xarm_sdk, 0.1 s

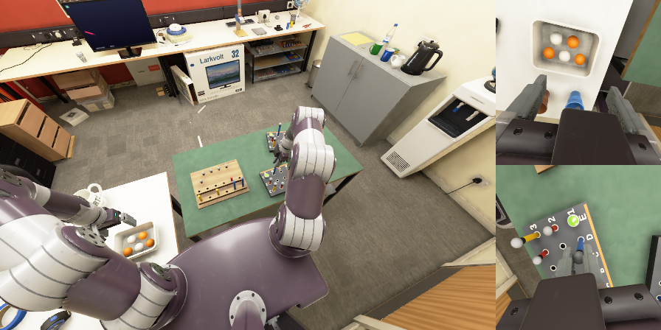R 443 -382 905, 3 22 -97, 98 -19 -2, 17. L 361 383 991, 0 0 -100, 0 -100 0, 94. Base. Camera 8 -27 1700, 51 -21 -83, -38 -92 0
right.set_servo_cartesian([443.2, -382.4, 905.1, -178.9, -13.0, 78.6])
right.set_gripper_position(155)
left.set_servo_cartesian([360.5, 382.9, 990.8, 180.0, 0.1, 0.0])
left.set_gripper_position(850)
base.move(0.0, 0.0, 0.0)

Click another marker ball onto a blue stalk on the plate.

right.set_servo_cartesian([443.2, -382.2, 901.2, -179.1, -13.0, 78.6])
right.set_gripper_position(3)
left.set_servo_cartesian([360.4, 383.1, 990.8, 180.0, 0.2, 0.0])
base.move(0.1, 0.0, 0.0)
